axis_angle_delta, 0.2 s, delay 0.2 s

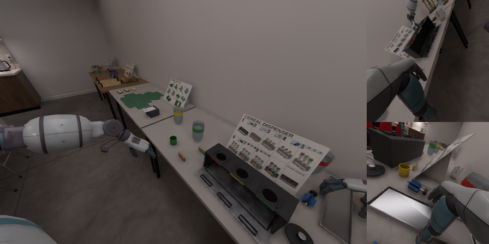R 745 -557 37, -16 8 -98, 46 89 0, 108, tips 22 -6 154, 30 123 155, 5 122 155. L 558 438 109, 21 8 -97, -31 95 1, 59, tips 21 -3 153, 21 -112 154, 9 -54 93. Base. Camera 197 35 683, 76 33 -56, 39 -92 0

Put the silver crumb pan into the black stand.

right position: 0.0 0.0 -1.6; rotation: -0.66 -0.75 0.05 0.2; gripper: 10.8; middle: 0.0 0.0 0.0
left position: 0.0 0.0 0.0; gripper: 5.9; thumb: 0.0 0.0 0.0; index: 0.0 0.0 0.0; middle: 0.0 0.0 0.0
base: 0.0 0.0 0.0
